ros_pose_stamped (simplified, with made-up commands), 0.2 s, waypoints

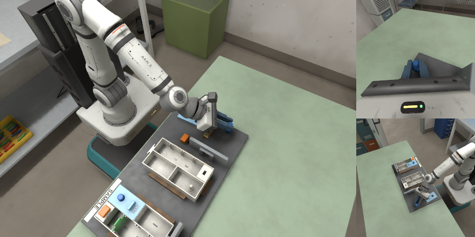R 567 103 65, 69 45 -57, 55 -84 0, 18. Camera 691 -312 722, -36 42 -83, 80 60 -4
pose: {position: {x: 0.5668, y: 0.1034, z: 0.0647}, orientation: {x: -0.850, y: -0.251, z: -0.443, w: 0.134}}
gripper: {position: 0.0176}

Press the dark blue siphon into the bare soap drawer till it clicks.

gripper: {position: 0.0005}
